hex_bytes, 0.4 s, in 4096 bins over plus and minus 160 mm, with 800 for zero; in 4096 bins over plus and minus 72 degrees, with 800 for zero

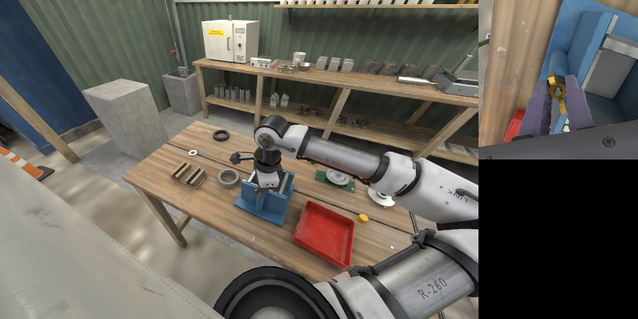R 71 430 299, -1 100 0, -8 0 100, 16. Base. Camera 562, 0 69 72, 100 0 0

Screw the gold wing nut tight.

8017F58037F7803CE5FDE800800800
